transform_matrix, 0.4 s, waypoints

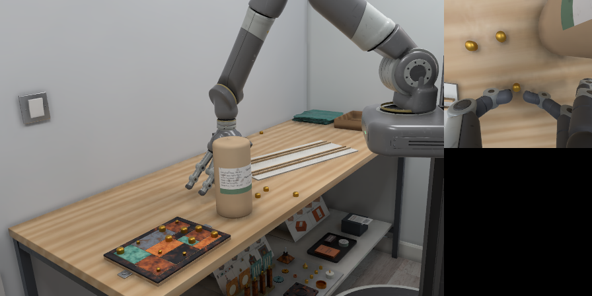R 567 -5 30, 3 4 -100, 60 80 5, 18, tips 0 -22 158, 30 120 161, 0 19 160, -30 125 157. Base. Camera 268 1203 510, 24 -93 -28, -97 -23 -5
matrix: -0.797 0.603 0.029 0.567 0.604 0.796 0.041 -0.005 0.001 0.051 -0.999 0.030; gripper: 0.018; thumb: 0.000 -0.022 0.158; index: 0.030 0.120 0.161; middle: 0.000 0.019 0.160; ring: -0.030 0.125 0.157
base: 0.000 0.000 0.000

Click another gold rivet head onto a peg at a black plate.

matrix: -0.797 0.603 0.031 0.565 0.603 0.796 0.042 -0.004 0.001 0.052 -0.999 0.022; thumb: 0.000 -0.022 0.159; index: 0.030 0.123 0.158
